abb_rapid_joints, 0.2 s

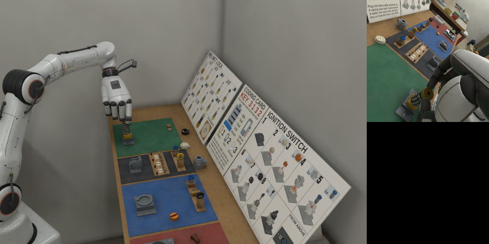R joints -14 28 70 -82 138 77, 607 13 87, -2 -3 -100, -46 -89 3, 12, tips 25 42 155, 25 87 157, 9 63 92, -14 60 82, -31 58 74. Torso joints 329. Base. Camera -207 -997 800, 66 57 -49, 64 -76 -1
MoveAbsJ [-14.1,27.6,70.4,-81.9,137.8,76.5], vmax, fine, tool0;
g_MoveTo 11.6;
Set_thumb [24.5,42.2,154.8];
Set_index [24.9,87.4,156.8];
Set_middle [9.3,62.8,92.3];
Set_ring [-13.9,60.3,82.0];
Set_little [-31.1,58.2,74.2];
Set_torso [329.0];
Set_base [0.0,0.0,0.0];

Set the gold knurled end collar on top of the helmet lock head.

MoveAbsJ [-14.0,27.7,70.2,-82.0,138.0,76.2], vmax, fine, tool0;
g_MoveTo 0.0;
Set_thumb [24.5,44.2,153.8];
Set_index [24.9,85.4,155.8];
Set_middle [9.3,62.8,91.3];
Set_ring [-14.1,59.6,82.3];
Set_little [-30.2,58.4,75.0];
Set_base [-0.1,0.0,0.0];
